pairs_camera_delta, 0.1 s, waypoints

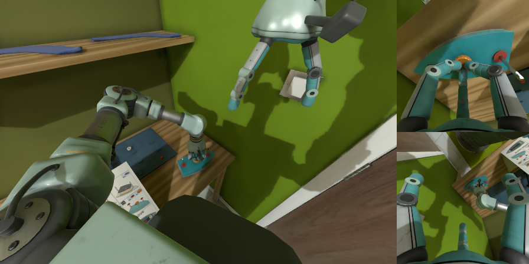R 131 -84 271, 0 72 70, -91 -29 30, 142, tips 0 -82 147, 71 41 147, -71 41 147. L -10 137 713, 0 72 70, -72 48 -50, 8, tips 0 12 146, 10 -6 146, -10 -6 146. Base. Camera 666, 0 -72 -70

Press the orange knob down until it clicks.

R: position x=+1 y=-1 z=+2 | L: position x=-2 y=+13 z=+13 rotation rx=+0.0 ry=-0.2 rz=+0.1 grip=-1 thumb thumb_x=+0 thumb_y=-1 thumb_z=+1 index index_x=+0 index_y=-1 index_z=+1 middle middle_x=+0 middle_y=-1 middle_z=+1 | base forward=+0 left=+0 turn_left=+0.0
